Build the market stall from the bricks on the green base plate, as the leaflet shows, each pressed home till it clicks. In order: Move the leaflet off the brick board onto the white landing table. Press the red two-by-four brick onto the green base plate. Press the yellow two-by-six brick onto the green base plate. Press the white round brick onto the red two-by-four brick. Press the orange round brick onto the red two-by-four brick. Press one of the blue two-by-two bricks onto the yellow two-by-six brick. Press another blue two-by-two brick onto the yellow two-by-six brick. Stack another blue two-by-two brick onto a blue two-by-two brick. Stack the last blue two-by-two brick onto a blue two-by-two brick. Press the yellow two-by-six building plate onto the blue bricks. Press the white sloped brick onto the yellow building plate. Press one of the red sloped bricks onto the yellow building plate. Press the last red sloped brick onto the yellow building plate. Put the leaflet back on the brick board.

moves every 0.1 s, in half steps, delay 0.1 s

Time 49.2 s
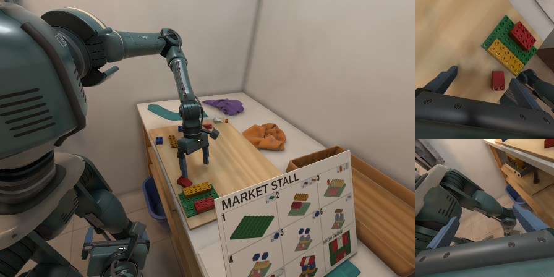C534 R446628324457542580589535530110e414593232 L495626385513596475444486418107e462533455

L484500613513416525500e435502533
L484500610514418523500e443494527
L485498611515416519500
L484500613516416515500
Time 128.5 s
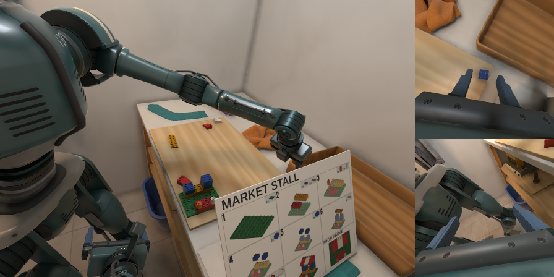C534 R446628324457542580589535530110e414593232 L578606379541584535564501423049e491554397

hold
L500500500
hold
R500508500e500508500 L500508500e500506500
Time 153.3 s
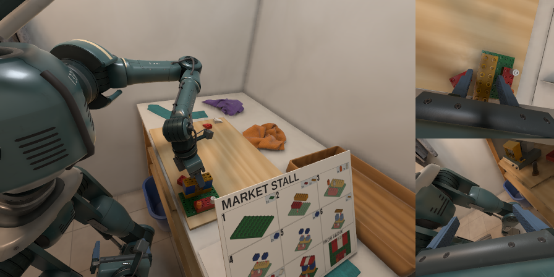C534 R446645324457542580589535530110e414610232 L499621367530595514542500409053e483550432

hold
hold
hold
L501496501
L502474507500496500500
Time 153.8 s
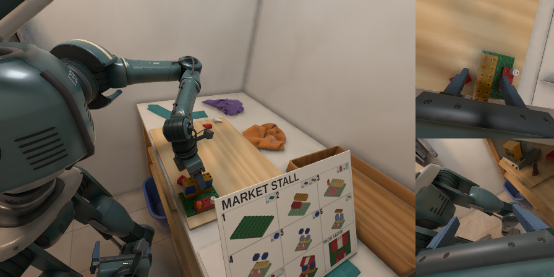C534 R446645324457542580589535530110e414610232 L499621367529595513542500409065e483550432

L504454520501492499500
L510470558501482499500
L516496593500470500500e449492568
L518510611500464500500e435494571
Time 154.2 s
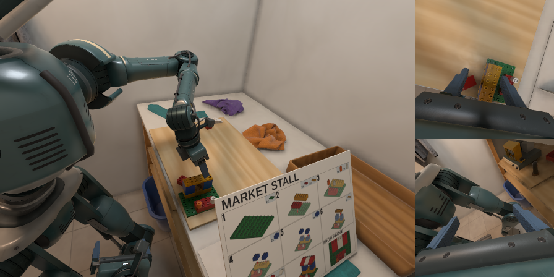C534 R446645324457542580589535530110e414610232 L500614375528594517551500414065e480547437

L518512611501464499500
L518510611503464500500
L518510608503464500500
L518512608501464499500
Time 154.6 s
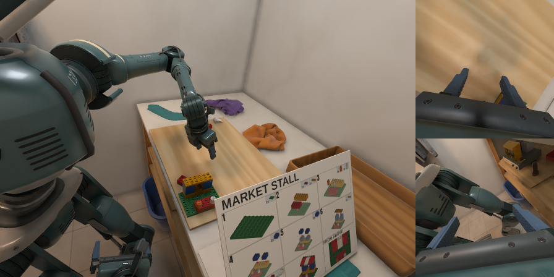C534 R446645324457542580589535530110e414610232 L504616400523594525573501431065e465547452

L518512611501462499500
L518510611501462501500
L516510607501464501500
L515512608501464499500
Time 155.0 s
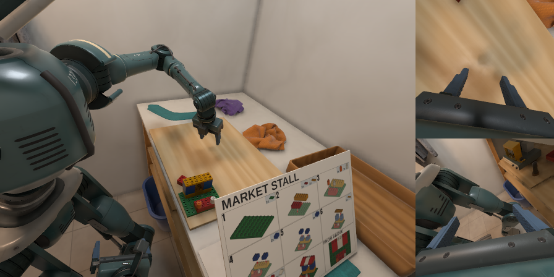C534 R446645324457542580589535530110e414610232 L508619424514594531589501455065e453548460

L517512610501464499500
L518510608503464500500
L517510610503464500500e490496505
L515510605503464500500e497494503
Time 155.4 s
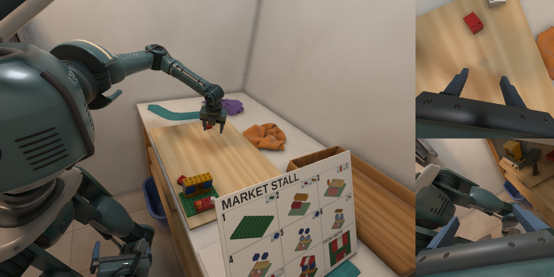C534 R446645324457542580589535530110e414610232 L512622448505594535598502481065e446549463

L516510607501464499500
L516510607501464499500
L515510608503464500500
L516512601503466500500
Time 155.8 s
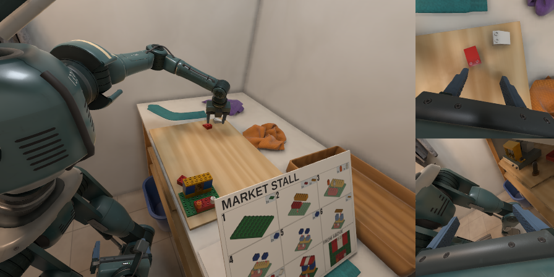C534 R446645324457542580589535530110e414610232 L515624471495593536600501509065e446549463

L517510597503466500500
L514508583500472500500
L510508566500478500500
L506504535503488500500
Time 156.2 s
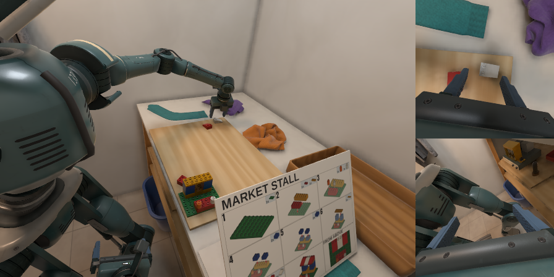C534 R446645324457542580589535530110e414610232 L518626491487593534595502532065e454551459

L503500511
hold
hold
L503526500500502497500
L506548503e512514490
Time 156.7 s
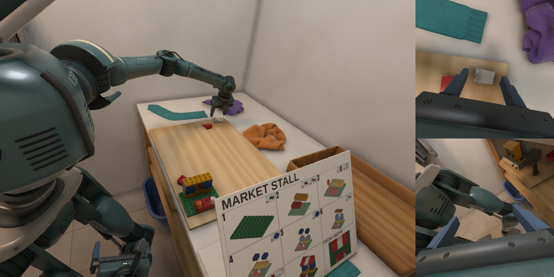C534 R446645324457542580589535530110e414610232 L519626494485592535593501536065e457552457

L504548501e516516488
L503532500e509508490
L501516499e503504494
hold
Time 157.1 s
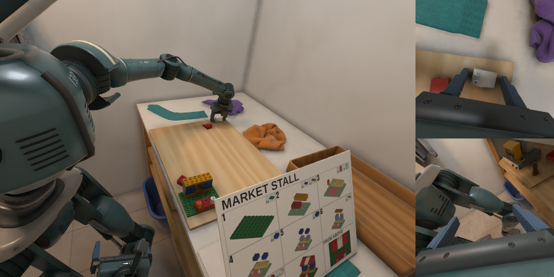C534 R446645324457542580589535530110e414610232 L519635494487593535594500535065e460555455

hold
L500502500
hold
L500502500501500499460
L500502500501500499460
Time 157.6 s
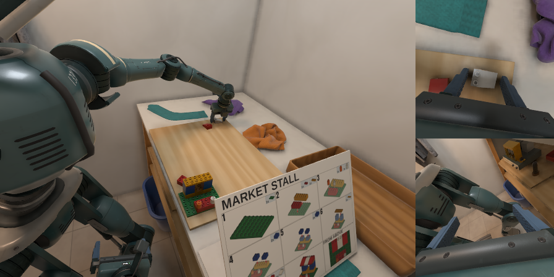C534 R446645324457542580589535530110e414610232 L519636494487593535594500535065e461555455

L501500501500500500460
L501502501500500500460
L500502500500500500490
L500500500500500500490
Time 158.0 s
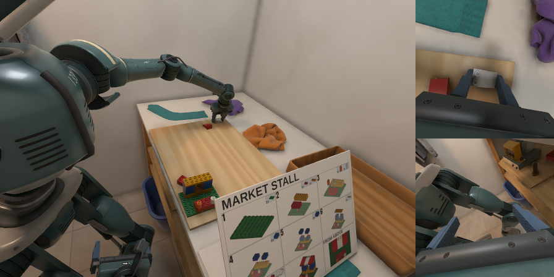C534 R446645324457542580589535530110e414610232 L519636494487593535594500535046e460555455

L500502500500500500490
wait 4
L500474497500502500500
L498450487500504500500
L492452455499514499500
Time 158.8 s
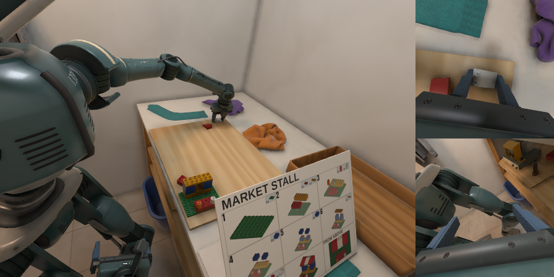C534 R447645324457542580589535530110e414610232 L519634494487592536594500534046e459554456

L488468421500526500500
L486480406500532500500
L487486399500534500500
L485488397499534501500
